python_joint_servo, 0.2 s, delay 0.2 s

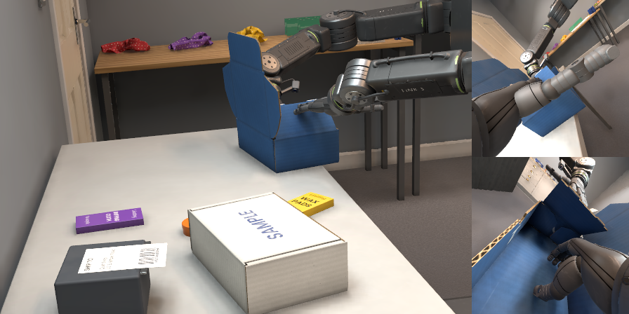R joints 85 21 -99 63 134 -54 -69, 580 -7 819, 0 14 -99, -3 99 14, 50, tips 14 7 104, 17 70 105, 3 70 105, -10 70 102, -23 72 91. L joints 89 61 -98 103 130 -38 -54, 507 148 879, 9 -30 -95, -28 91 -31, 81, tips 102 -1 26, 23 -120 81, -5 -133 79, -15 -122 82, -32 -104 71. Torso joints 608. Base. Camera 829 1513 1270, -9 -95 -29, -99 11 -7
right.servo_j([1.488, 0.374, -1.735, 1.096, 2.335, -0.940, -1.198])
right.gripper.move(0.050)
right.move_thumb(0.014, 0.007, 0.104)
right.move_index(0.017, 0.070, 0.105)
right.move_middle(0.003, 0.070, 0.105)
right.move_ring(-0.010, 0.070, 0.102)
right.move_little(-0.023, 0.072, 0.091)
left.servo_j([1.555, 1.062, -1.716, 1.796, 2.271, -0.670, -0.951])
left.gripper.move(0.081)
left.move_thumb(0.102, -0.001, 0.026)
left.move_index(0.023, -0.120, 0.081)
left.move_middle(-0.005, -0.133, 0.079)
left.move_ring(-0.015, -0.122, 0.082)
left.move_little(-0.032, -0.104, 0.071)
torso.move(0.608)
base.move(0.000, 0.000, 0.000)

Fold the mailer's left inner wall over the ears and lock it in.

right.servo_j([1.425, 0.380, -1.680, 1.059, 2.376, -0.949, -1.286])
right.gripper.move(0.035)
right.move_thumb(0.008, 0.017, 0.104)
right.move_index(0.017, 0.069, 0.105)
left.servo_j([1.597, 1.032, -1.734, 1.795, 2.232, -0.680, -0.879])
left.gripper.move(0.073)
left.move_thumb(0.043, 0.009, 0.100)
left.move_index(0.017, -0.070, 0.105)
left.move_middle(0.003, -0.077, 0.105)
left.move_ring(-0.010, -0.078, 0.102)
left.move_little(-0.024, -0.079, 0.090)
torso.move(0.607)
